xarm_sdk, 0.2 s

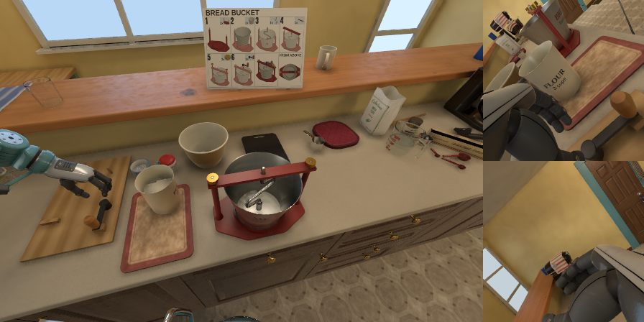R 506 -447 530, 99 0 -14, 0 -100 0, 40, tips 15 19 124, 21 74 125, 4 74 125. L 422 489 91, 0 0 -100, -31 95 0, 38, tips 15 -22 124, 24 -74 125, 6 -74 125. Base. Head 5 46. Camera 113 6 590, 70 6 -72, 8 -100 0
right.set_servo_cartesian([505.7, -446.6, 530.0, 179.4, -81.9, 0.7])
right.set_gripper_position(356)
right.move_thumb(15.3, 19.1, 123.9)
right.move_index(20.8, 74.5, 125.5)
right.move_middle(3.8, 74.3, 125.1)
left.set_servo_cartesian([421.5, 489.0, 91.3, 179.9, -0.1, -162.0])
left.set_gripper_position(333)
left.move_thumb(15.5, -21.7, 124.1)
left.move_index(23.6, -74.3, 125.5)
left.move_middle(6.3, -74.3, 125.1)
base.move(0.0, 0.0, 0.0)
head.move(4.7, 45.8)

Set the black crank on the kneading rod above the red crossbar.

right.set_servo_cartesian([505.8, -446.5, 530.0, 179.3, -81.9, 0.7])
right.move_thumb(15.3, 20.0, 123.9)
right.move_index(20.8, 74.3, 125.4)
right.move_middle(3.8, 74.7, 125.2)
left.set_servo_cartesian([421.5, 490.0, 65.3, 180.1, -0.1, -161.7])
left.set_gripper_position(210)
left.move_thumb(16.5, -35.7, 121.1)
left.move_index(22.6, -67.3, 123.5)
left.move_middle(6.3, -67.3, 123.0)
